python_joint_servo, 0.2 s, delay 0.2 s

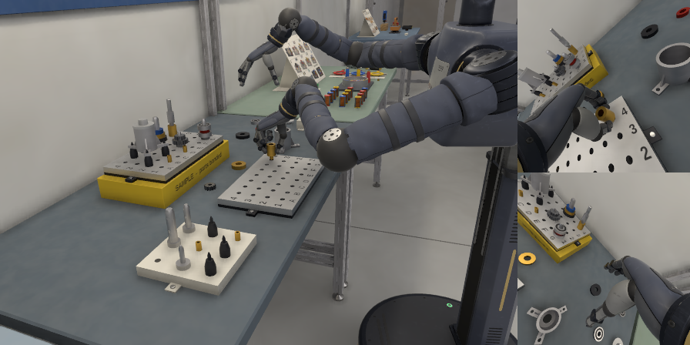R joints 76 52 -52 97 61 -87 34, 611 -300 221, 0 0 -100, 100 0 0, 96, tips 15 -12 123, 21 106 124, 4 106 125, -13 107 122, -28 104 102. L joints 65 8 -73 93 32 -84 60, 553 -87 59, 2 -2 -100, -96 27 -3, 20, tips 15 -30 123, 24 -65 125, 6 -65 124, -10 -43 56, -22 -42 51. Torso joints 678. Base. Camera 425 1098 504, 13 -91 -40, -99 -12 -4
right.servo_j([1.318, 0.915, -0.904, 1.684, 1.068, -1.520, 0.601])
right.gripper.move(0.096)
right.move_thumb(0.015, -0.012, 0.123)
right.move_index(0.021, 0.106, 0.124)
right.move_middle(0.004, 0.106, 0.125)
right.move_ring(-0.013, 0.107, 0.122)
right.move_little(-0.028, 0.104, 0.102)
left.servo_j([1.140, 0.139, -1.268, 1.623, 0.558, -1.470, 1.055])
left.gripper.move(0.020)
left.move_thumb(0.015, -0.030, 0.123)
left.move_index(0.024, -0.065, 0.125)
left.move_middle(0.006, -0.065, 0.124)
left.move_ring(-0.010, -0.043, 0.056)
left.move_little(-0.022, -0.042, 0.051)
torso.move(0.678)
base.move(0.000, 0.000, 0.000)

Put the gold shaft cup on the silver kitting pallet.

right.servo_j([1.318, 0.915, -0.904, 1.685, 1.067, -1.520, 0.602])
left.servo_j([1.127, 0.144, -1.275, 1.626, 0.540, -1.456, 1.061])
left.gripper.move(0.005)
left.move_thumb(0.017, -0.050, 0.116)
left.move_index(0.022, -0.053, 0.121)
left.move_middle(0.006, -0.056, 0.120)
left.move_ring(-0.010, -0.043, 0.055)
left.move_little(-0.021, -0.042, 0.051)
